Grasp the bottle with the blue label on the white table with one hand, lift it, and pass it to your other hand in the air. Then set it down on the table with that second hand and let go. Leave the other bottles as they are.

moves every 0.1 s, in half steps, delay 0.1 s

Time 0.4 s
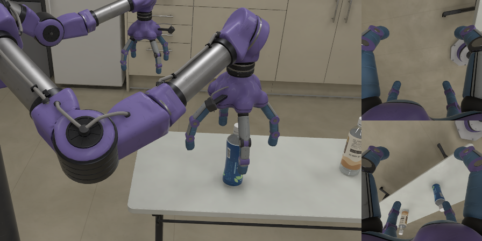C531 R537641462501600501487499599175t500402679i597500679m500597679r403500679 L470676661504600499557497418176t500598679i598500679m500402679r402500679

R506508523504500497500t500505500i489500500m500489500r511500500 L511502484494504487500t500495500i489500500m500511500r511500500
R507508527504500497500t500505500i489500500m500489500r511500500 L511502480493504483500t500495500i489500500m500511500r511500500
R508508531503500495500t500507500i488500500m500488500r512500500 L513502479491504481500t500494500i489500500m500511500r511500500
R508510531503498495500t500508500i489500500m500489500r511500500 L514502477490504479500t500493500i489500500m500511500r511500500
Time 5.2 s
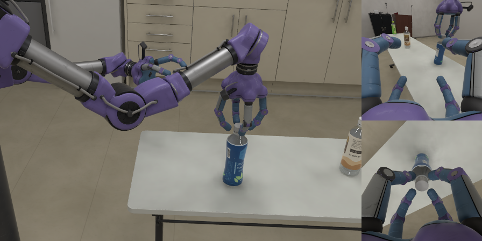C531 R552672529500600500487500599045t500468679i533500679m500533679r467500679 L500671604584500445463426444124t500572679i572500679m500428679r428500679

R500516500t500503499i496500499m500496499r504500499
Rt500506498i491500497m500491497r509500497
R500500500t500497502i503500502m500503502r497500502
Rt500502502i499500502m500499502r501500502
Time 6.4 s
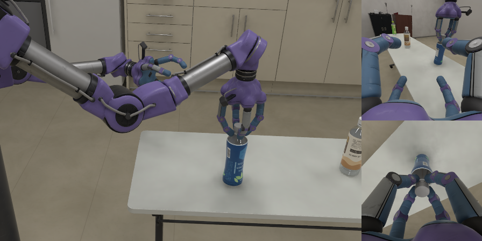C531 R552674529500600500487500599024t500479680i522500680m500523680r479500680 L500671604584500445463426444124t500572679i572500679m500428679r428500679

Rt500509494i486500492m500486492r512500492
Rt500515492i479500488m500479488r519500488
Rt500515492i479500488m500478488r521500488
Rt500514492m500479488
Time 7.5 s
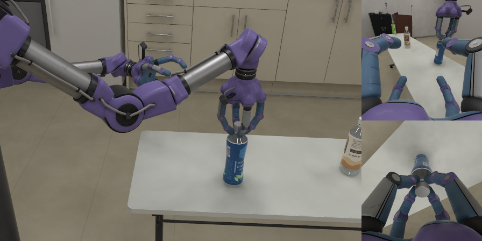C531 R551671529501600500487500599021t500481679i521500679m500522679r480500679 L500671604584500445463426444124t500572679i572500679m500428679r428500679

R488448533
R479448553498500502500
R471450568496500503500
R468456583
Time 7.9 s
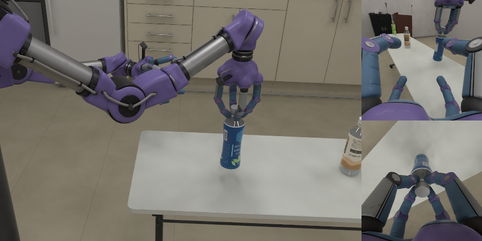C531 R547660540500600500487500599021t500481679i521500679m500522679r480500679 L500671604584500445463426444124t500572679i572500679m500428679r428500679

R465464588
R463470590498500502500
R463472590496500503500
R464474592
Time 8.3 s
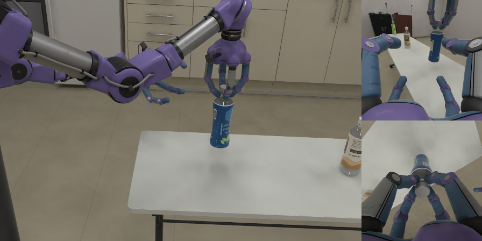C531 R539653559498600498487502599021t500481679i521500679m500522679r480500679 L500671604584500445463426444124t500572679i572500679m500428679r428500679

R463476590498498500500
R466478585
R469478577500500500500
R473482564
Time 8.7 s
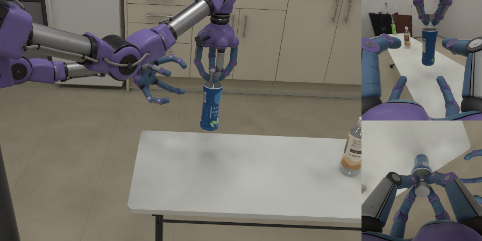C531 R532648577498600496487504599021t500481679i521500679m500522679r480500679 L500671604584500445463426444124t500572679i572500679m500428679r428500679

R479484553500500500500
R485486541
R489488528500500500500
R495494515
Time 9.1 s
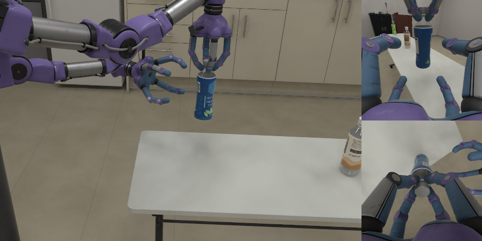C531 R528645587498600495487504599021t500481679i521500679m500522679r480500679 L500671604584500445463426444124t500572679i572500679m500428679r428500679

hold
hold
hold
L514500489
L533500478
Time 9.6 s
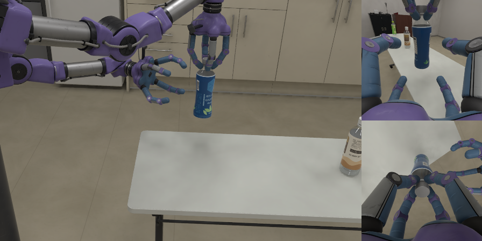C531 R528645587498600496487504599021t500481679i521500679m500522679r480500679 L500671604584500445463426444124t500572679i572500679m500428679r428500679

L551500467
Ri479500488m501478488r520501489 L560500461498500498500
L564500458
L562500459t500495500i495500500m500505500r505500500
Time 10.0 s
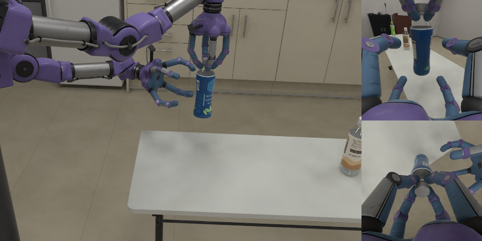C531 R528645587498600496487504599021t500481679i521500679m500522679r480500679 L510671597583498445462425445124t500572679i572500679m500428679r428500679

L555498464500500500500
L547500469t500495500i495500500m500505500r505500500
L535500480
L523498484t500495499i493500499m500507499r507500499
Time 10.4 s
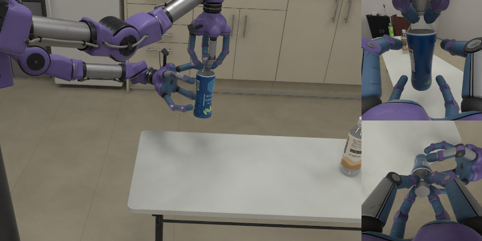C531 R528645587498600496487504599021t500481679i521500679m500522679r480500679 L523671588583497445461425446114t500567679i567500679m500433679r433500679

L511500492t500498500i497500500m500503500r503500500
Lt500494499i492500499m500508499r508500499
L500502500t500501501i502500501m500498501r498500501
Lt500495500i495500500m500505500r505500500
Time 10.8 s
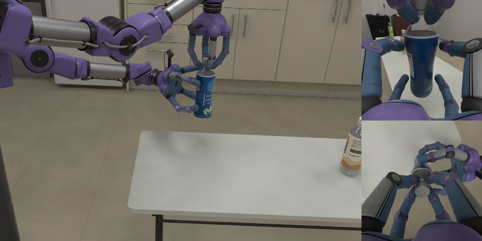C531 R528645587498600496487504599021t500481679i521500679m500522679r480500679 L525671587583498445462425446104t500562679i561500678m500439678r439500678

Lt500488501i489500501m500511501r511500501
Lt500488500i488500500m500512500r512500500
Lt500488500i488500500m500512500r512500500
Lt500498499i498501499m500501499r501500499
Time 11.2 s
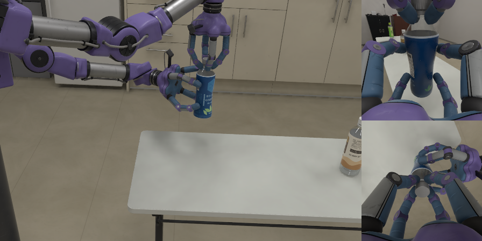C531 R528645587498600496487504599021t500481679i521500679m500521679r480500679 L525671587583498445462425446088t500554680i554499679m500446679r447500679

Lt500496498i495501498m499505498r504499498
hold
Lt500492498i491501498m499508498r507499498
Lr506499499
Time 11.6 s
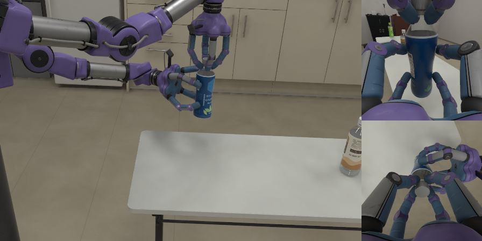C531 R528645587498600496487504599020t500481678i520500679m500521679r480500678 L525671587583498445462425445082t500551679i551499678m501449678r450500678

Lt500493499m499507499
Li493502499
Rt500509495i484500491m501484491r515501492
Rt500503498i494500497m500494497r505500497
Rt500499500i501500500m500501500r499500500
Rt500497500i503500500m500503500r497500500
Rt500495500i505500500m500505500r495500500 Li493503498r505498499
Rt500485499i515500499m500514499r485500499
Rt500487500i512500500r487500500
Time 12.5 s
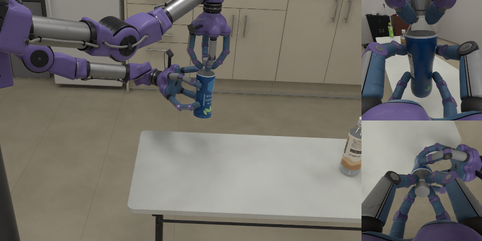C531 R528645587498600496487504599029t500477679i524500679m500525679r476500679 L525671587583498445462425445083t500551679i551498679m501449678r450501678

Rm500508500r491500500 Li493505498m497507498
Rr497500501
hold
R500498500t500494500i507500500m500506500r494500500
R500484500t500482500i519500500m500518500r482500500
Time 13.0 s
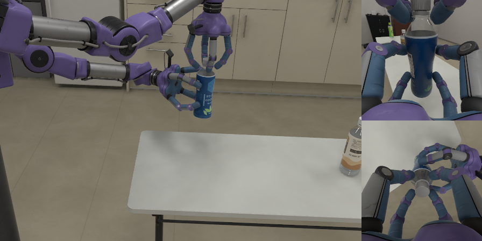C531 R528645587498600496487504599051t500465679i535500679m500535679r465500679 L525671587583498445462425446083t500551679i551499679m501449678r450501678

R500468498t500481500i519500500m500519500r481500500
R503452495 Li493506498r505496499
R508444490
R522442478502500498500
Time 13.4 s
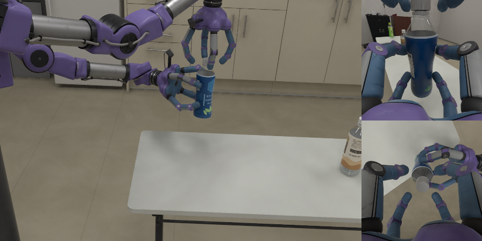C531 R528637586498600496487504599088t500446679i554500679m500553679r446500679 L525671587583498445462425446083t500551679i551499679m501449678r449501678

R536448465505500493500
R546462459506500491500
R548474463506500491500
R541484470505500493500 Lm496506498
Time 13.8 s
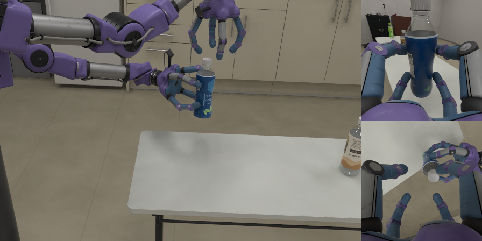C531 R535628580503600499487501599090t500445679i555500679m500555679r445500679 L525671587583498445462425446083t500551679i551499679m501449678r449500678

R531488478
R514494489
hold
hold
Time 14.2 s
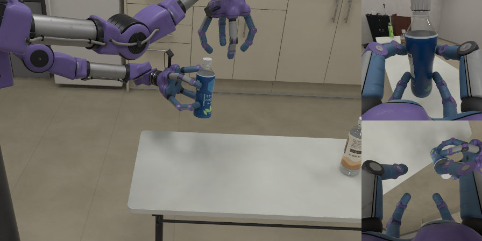C531 R542625576506600501487499599090t500445679i555500679m500555679r445500679 L525671587583498445462425446083t500551679i551499678m501449678r449500678

hold
L491508495
L478520490
L467532486
L460540483502500498500
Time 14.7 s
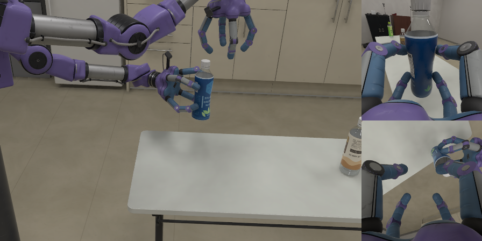C531 R542625576506600501487499599090t500445679i555500679m500555679r445500679 L522674585583498445462425445083t500551679i551499678m501449678r449500678

L456548479504500497500
L456554479504500499500
L460554483504500499500
L467552486504500497500
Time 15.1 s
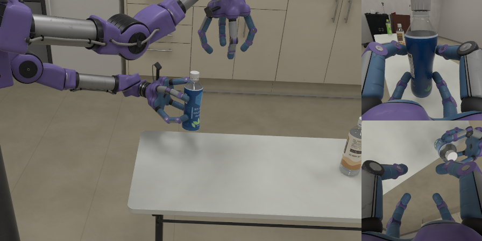C531 R542625576506600501487499599090t500445679i555500679m500555679r445500679 L514683582583499445462427444083t500551679i551499678m501449678r449500678

L474550488504500497500m495506499r505496499
L480546491504500499500
L487540494
L493534495
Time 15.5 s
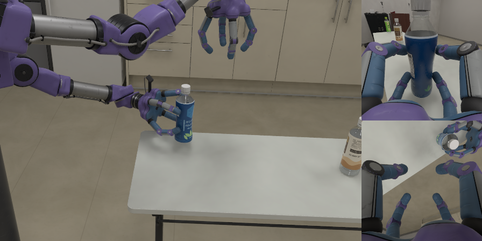C531 R542625576506600501487499599090t500445679i555500679m500555679r445500679 L508695579584499445461429441083t500551679i551499678m500449678r449500678

L498528498
L500520500
L500510500
hold
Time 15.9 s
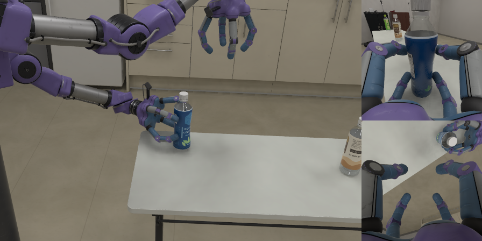C531 R542625576506600501487500599090t500445679i555500679m500555679r445500679 L507700579584499445461429441083t500551679i551499678m500449678r449500678

hold
Lt500497499i497503499m498503499r503498499
Lt500499500i499500500m500501500r501500500
Lt500502500i502500500m500498500r498500500
Lt500504500i504500500m499496500r495500500
Lt500511500i510501500m499489500r489499500
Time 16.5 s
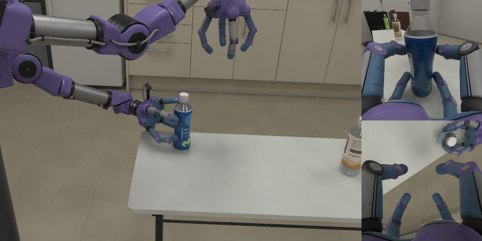C531 R542625576506600501487499599090t500445679i555500679m500555679r445500679 L507701579584499445461429441087t500553679i554498679m501447679r447501678

L500500500t500511499i511502500m498488500r488498500
Lt500507499i507502500m499493500r493499500
Lt500501499i502501500m500498500
L493500505t500510500i510500500m500490500r490500500
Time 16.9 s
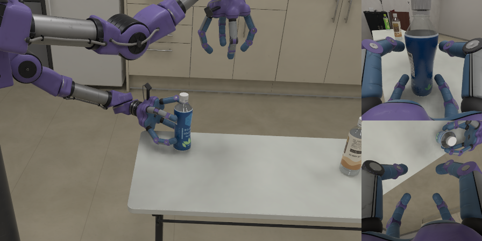C531 R542625576506600501487499599090t500445679i555500679m500555679r445500679 L507701579584499445461429441107t500563678i563500679m500437679r438500678

L478500514t500514500i515500500m500486500r485500500
L460498525
L445494536r492500500
L435486544m500497500
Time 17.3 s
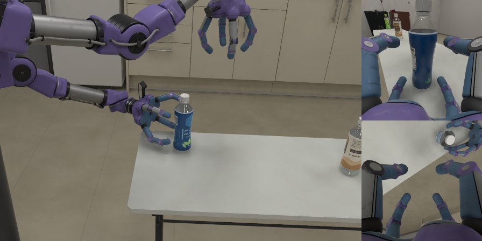C531 R542625576506600501487499599090t500445679i555500679m500555679r445500679 L499700584584500445461429441133t500576678i576500679m500424679r424500678

L427478547
L425474548
L431470545
L444470536
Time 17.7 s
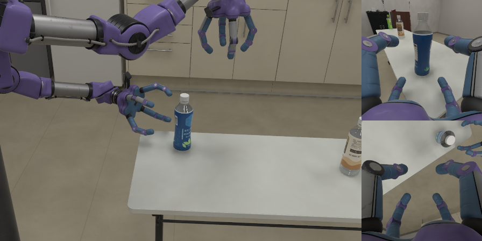C531 R542625576506600501487499599090t500445679i555500679m500555679r445500679 L485695593584500445462429441134t500577678i577500679m500423679r423500679

L460474527
L477484516
hold
L498498500
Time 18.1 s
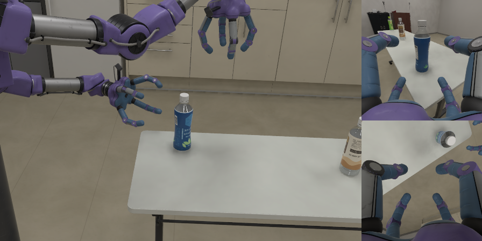C531 R542625576506600501487499599090t500445679i555500679m500555679r445500679 L478691598584500445461429441134t500577678i577500679m500423679r423500679

hold
L500500500
hold
hold
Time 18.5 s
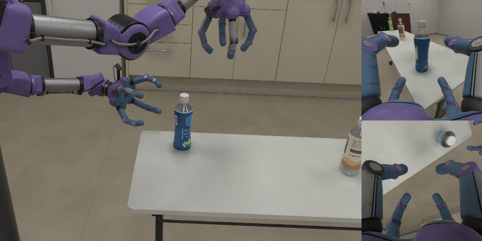C531 R542625576506600501487500599090t500445679i555500679m500555679r445500679 L478691598584499445461429441134t500577678i577500679m500423679r423500679

hold
hold
hold
hold
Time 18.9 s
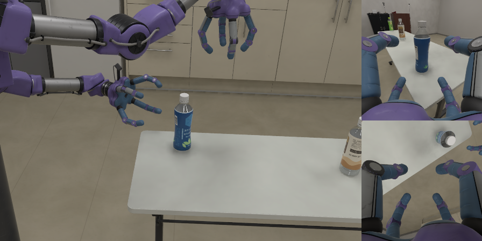C531 R542625576506600501487500599090t500445679i555500679m500555679r445500679 L478691598584499445461429441134t500577678i577500679m500423679r423500679

done
